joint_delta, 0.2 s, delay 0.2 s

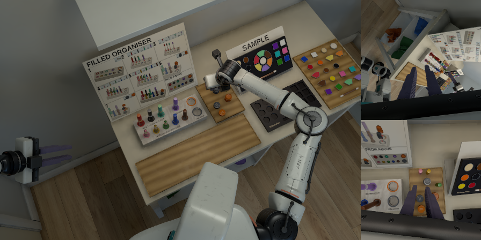R joints 104 44 -111 79 -89 67 -141, 621 -302 122, 31 -1 -95, -6 -100 0, 22. L joints 115 75 -103 96 129 -75 78, 478 291 261, 21 -62 -76, 80 -34 50, 23. Torso joints 336. Base. Camera 67 22 1284, 36 -11 -92, -31 -95 -1

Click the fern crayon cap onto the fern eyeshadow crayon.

R452507478392514446429500 B500500500
